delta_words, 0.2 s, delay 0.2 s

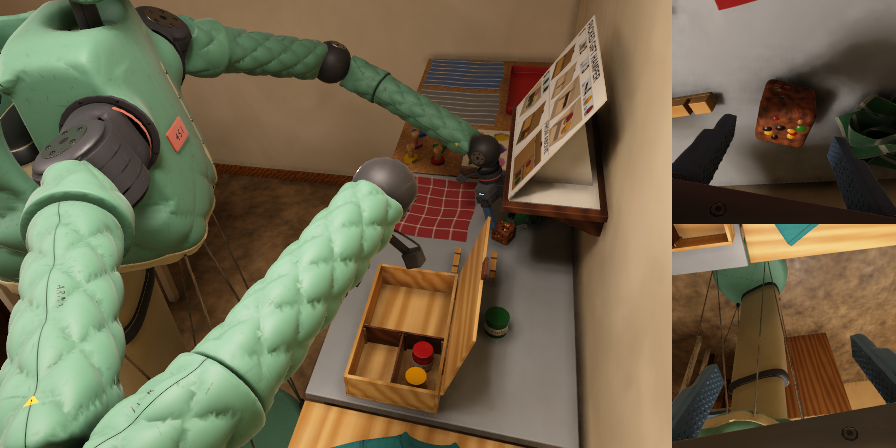R -67 630 591, -42 90 8, -16 1 -99, 110. L 372 1051 1203, 25 94 -23, 67 0 74, 80. Base. Camera 1129, -6 65 76, 100 10 0

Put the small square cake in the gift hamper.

R right 1 L right 13 down 35 near 10 cw 1 close 5 B500500500
